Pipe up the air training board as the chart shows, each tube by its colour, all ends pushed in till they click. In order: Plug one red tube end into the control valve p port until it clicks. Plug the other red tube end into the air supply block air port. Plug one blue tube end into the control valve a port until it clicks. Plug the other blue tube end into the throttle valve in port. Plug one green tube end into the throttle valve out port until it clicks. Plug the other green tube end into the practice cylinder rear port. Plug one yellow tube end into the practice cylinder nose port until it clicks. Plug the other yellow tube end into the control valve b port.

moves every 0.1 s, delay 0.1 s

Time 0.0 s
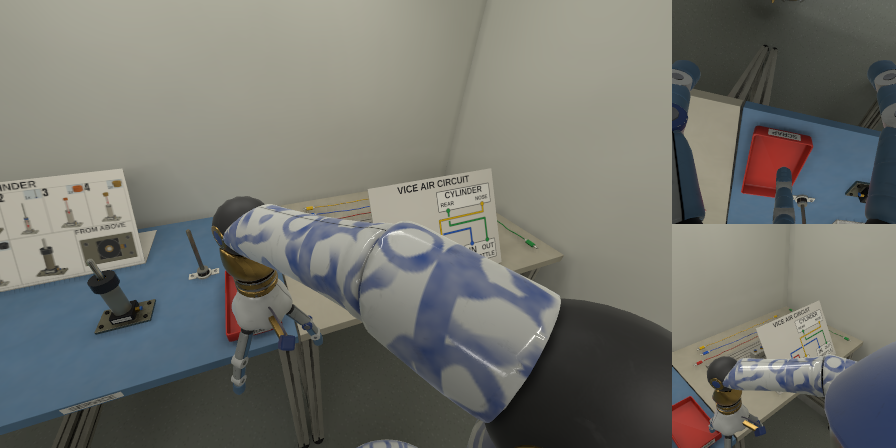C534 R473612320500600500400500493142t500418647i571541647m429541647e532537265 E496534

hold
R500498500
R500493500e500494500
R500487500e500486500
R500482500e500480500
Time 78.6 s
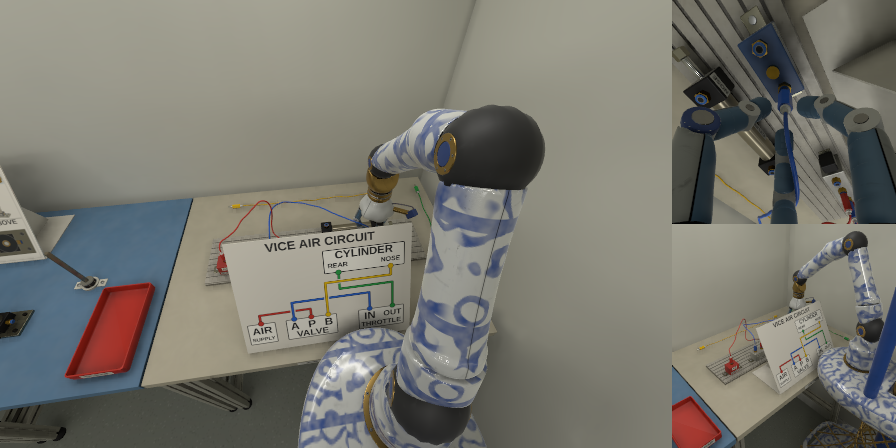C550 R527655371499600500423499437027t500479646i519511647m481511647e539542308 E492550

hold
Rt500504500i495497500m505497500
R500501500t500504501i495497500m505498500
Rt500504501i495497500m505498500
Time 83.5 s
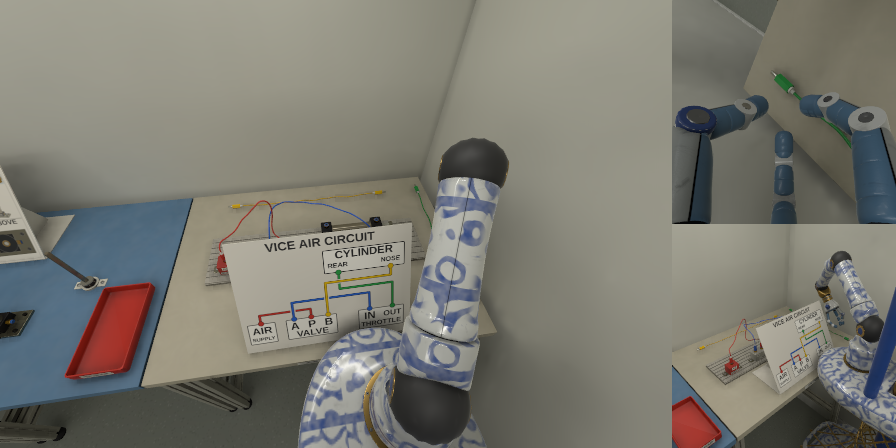C550 R588664344505573432494568573032t500476646i521512646m479512646e553567332 E492550

R502506490
R503513480
R504516475
R504517475
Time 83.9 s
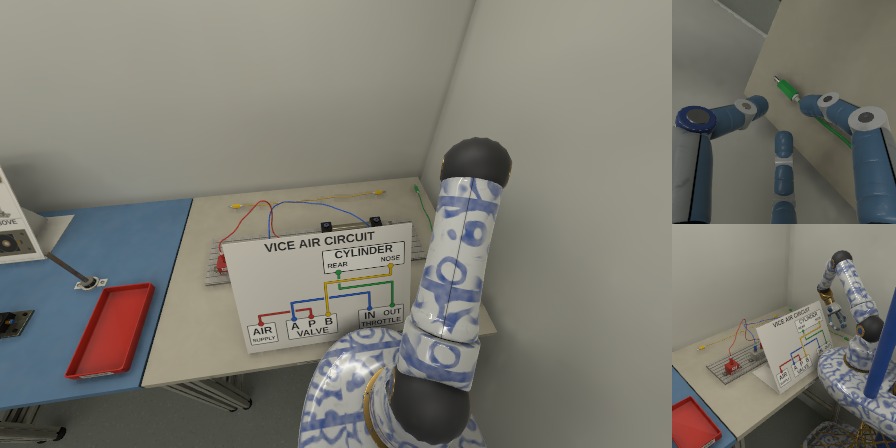C550 R589668338505573432494568573032t500476646i521512646m479512646e553566332 E492550

R504519478
R503519483
R502516490
R501513495
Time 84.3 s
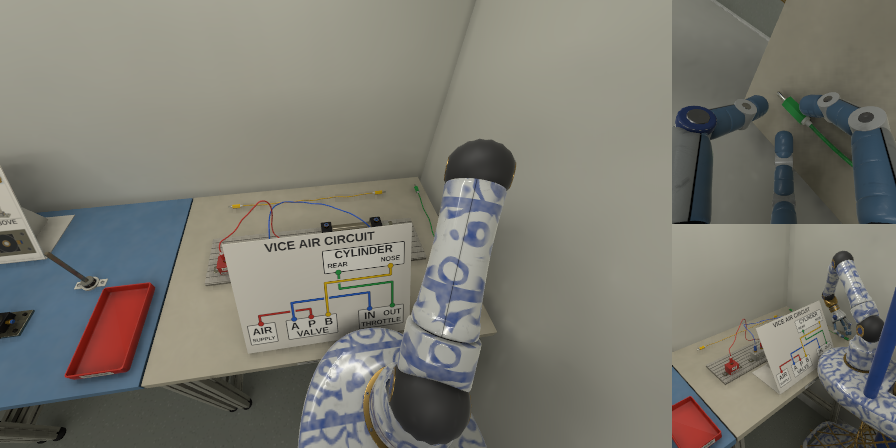C550 R590677329505573432494568573032t500476646i521512646m479512646e555568332 E492550

R500508498
hold
hold
hold
hold
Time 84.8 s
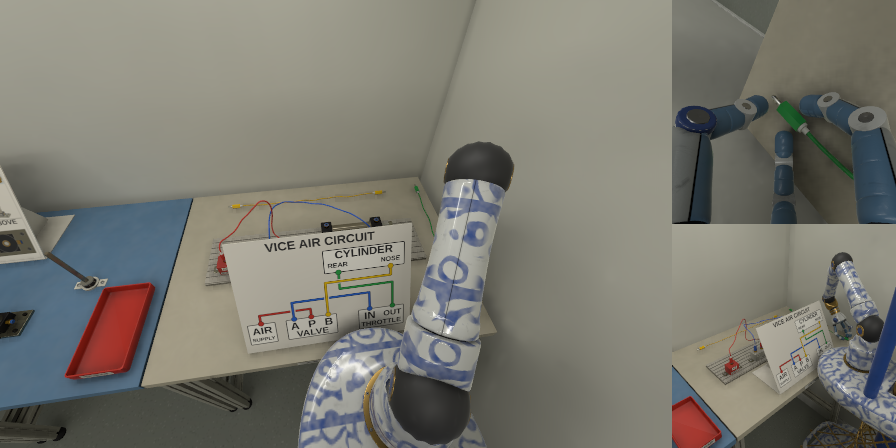C550 R590679329505573432494568573032t500476646i521512646m479512646e556569333 E492550

R500501500t500502500i498499500m502499500
R500502501t500504500i496498500m503498500
R500503501t500504500m503498500
R500503500t500504500i496498500m504498500
R500502500t500504500i497499500
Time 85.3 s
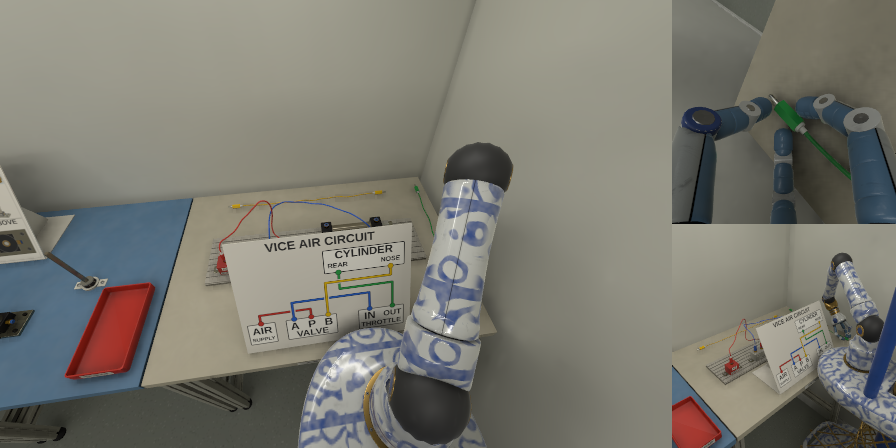C550 R590680329505573432494568573023t500480646i517509646m482509646e556569333 E492550

Rt500504501i497499501m503499501
R500501500t500504500i497499501m503499501
Rt500505500i496499501m504499501
R500501500t500505500i496499500m505499500
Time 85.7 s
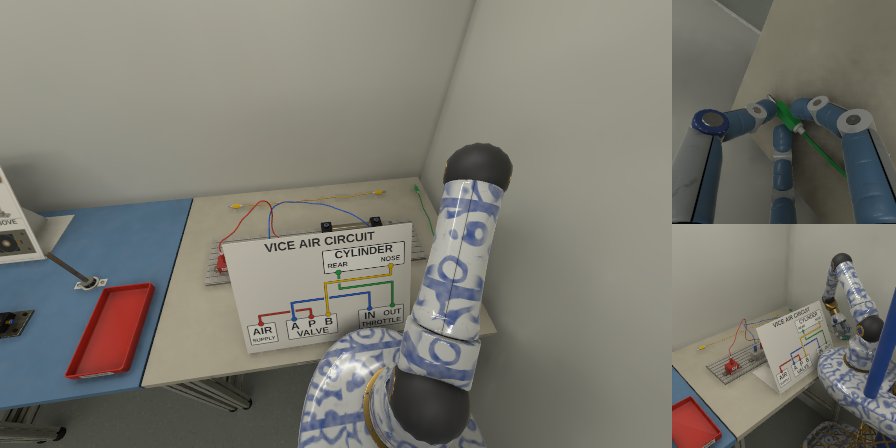C550 R590680329505573432494568573015t500485647i514507647m485507647e556569333 E492550

Rt500505500i500501500m500502500
Rt500505500
Rt500505500
Rt500505497i491497496m509497496
Ri490496496m510496496
